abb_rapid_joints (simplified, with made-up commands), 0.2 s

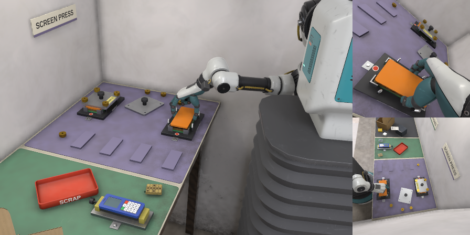R joints -17 34 120 16 -64 31, 374 -359 41, 1 3 -100, 98 -20 0, 62, tips 15 10 124, 23 86 125, 7 87 125, -10 42 56, -22 41 51. Torso joints 406. Base. Camera 300 776 687, 8 -86 -50, -99 -12 4
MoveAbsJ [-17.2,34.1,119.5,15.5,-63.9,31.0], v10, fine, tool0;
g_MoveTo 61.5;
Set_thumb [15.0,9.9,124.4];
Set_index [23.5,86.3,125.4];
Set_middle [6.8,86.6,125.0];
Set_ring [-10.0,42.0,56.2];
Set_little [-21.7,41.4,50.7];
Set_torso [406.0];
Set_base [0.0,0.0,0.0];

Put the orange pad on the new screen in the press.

MoveAbsJ [-17.4,34.0,118.9,15.8,-62.8,31.0], v30, fine, tool0;
g_MoveTo 46.9;
Set_thumb [16.0,22.8,123.4];
Set_index [23.6,78.8,125.4];
Set_middle [6.6,79.9,124.3];
Set_ring [-10.5,41.5,56.9];
Set_little [-21.3,41.4,50.7];
